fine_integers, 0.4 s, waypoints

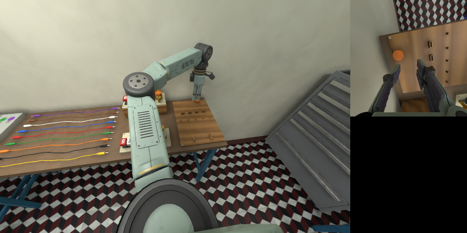R 805 -206 78, -1 1 -100, -99 16 1, 40. Base. Head -7 47. Camera 235 -9 516, 68 -8 -73, -12 -99 0
80498,-20567,7771,20372,-23897,-184,3974,0,0,0,-1193,8192

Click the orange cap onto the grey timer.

83041,-23388,5224,22344,-22125,-9,3977,-4,-6,-1,-1185,8168
